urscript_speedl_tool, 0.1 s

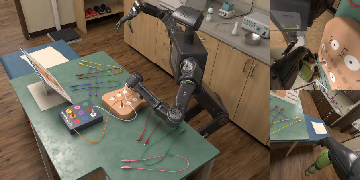R -67 910 1873, 1 100 -1, -100 1 8, 96, tips 15 -12 123, 21 106 124, 4 106 125, -13 107 122, -28 104 102. L -6 998 1322, -48 68 55, -75 1 -66, 12, tips 18 -28 106, 18 -66 107, 7 -44 74, -10 -41 66, -21 -39 60. Base. Camera 1989, 1 62 78, 100 -1 0

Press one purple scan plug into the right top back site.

speedl(in_tool([0.000, 0.000, 0.000, 0.00, 0.00, 0.00]), a=5) # right
rq_move(0) # right
set_thumb([0.000, 0.000, 0.000]) # right
set_index([0.000, 0.000, 0.000]) # right
set_middle([0.000, 0.000, 0.000]) # right
set_ring([0.000, 0.000, 0.000]) # right
set_little([0.000, 0.000, 0.000]) # right
speedl(in_tool([-0.021, -0.002, -0.117, 0.00, 0.00, 0.00]), a=5) # left
rq_move(223) # left
set_thumb([0.000, 0.000, 0.000]) # left
set_index([0.000, 0.000, 0.000]) # left
set_middle([0.000, 0.000, 0.000]) # left
set_ring([0.000, 0.000, 0.000]) # left
set_little([0.000, 0.000, 0.000]) # left
set_base([0.000, 0.000, 0.00])
